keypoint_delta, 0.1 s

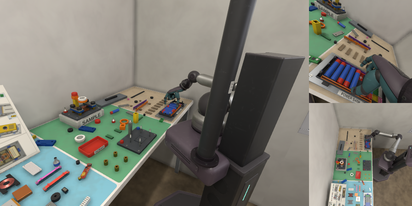R 141 438 984, -8 99 -14, -88 0 47, 50, tips 15 2 125, 16 89 125, 6 44 63, -9 42 56, -22 41 52. Base. Camera 487, 3 41 91, 100 -6 0

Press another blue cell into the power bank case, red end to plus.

R469497509511501510503501515t499500500i499503500m500500506r499499506l500498505 B500500500
